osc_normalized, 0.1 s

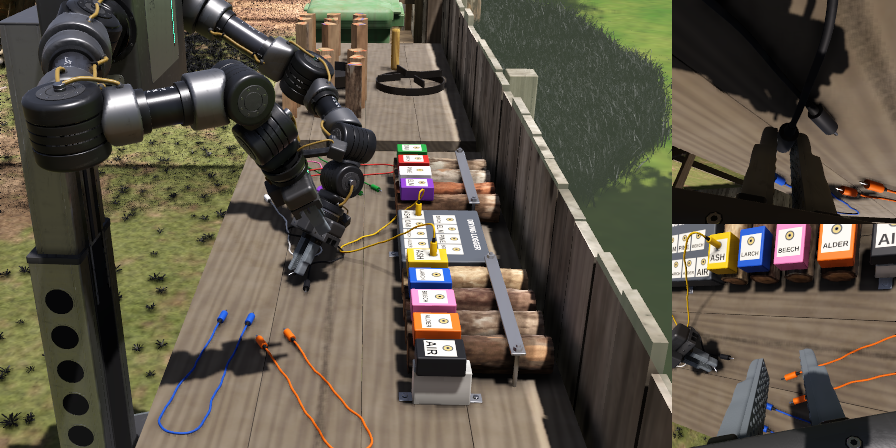R 477 -402 1143, 33 41 -85, 33 -89 -31, 27. L 402 -86 889, -42 -40 -81, 69 -73 0, 13. Base. Camera 589 -1634 1701, -6 91 -42, 100 7 0

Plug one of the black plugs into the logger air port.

[0.000, 0.000, 0.000, 0.000, 0.000, 0.000, 0.51, 0.016, 0.006, 0.115, -0.002, -0.122, -0.032, 1.00, 0.000, 0.000, 0.000]
